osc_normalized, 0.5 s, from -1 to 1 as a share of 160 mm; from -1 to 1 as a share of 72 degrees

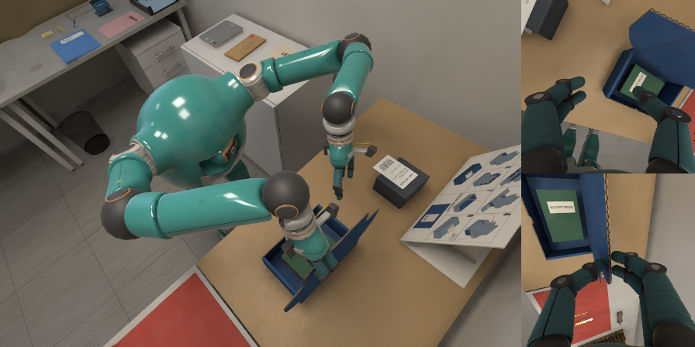R 637 -79 1084, 29 1 -96, 96 -2 29, 6, tips 0 -12 145, 12 12 146, -12 12 147. L 527 159 994, 27 -11 -96, 41 -88 22, 68, tips 0 45 146, 12 -40 147, -12 -40 146. Base. Camera 727 -208 1678, -48 28 -83, 67 73 -14

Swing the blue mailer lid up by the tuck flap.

[0.000, 0.000, 0.000, 0.000, 0.000, 0.000, 1.00, 0.000, 0.048, -0.022, 0.000, -0.041, -0.016, 0.000, -0.047, -0.016, 0.053, 0.114, 0.172, 0.085, -0.108, -0.471, 0.11, 0.000, -0.036, 0.000, 0.000, 0.023, 0.000, 0.000, 0.023, 0.000, 0.000, 0.000, 0.000]
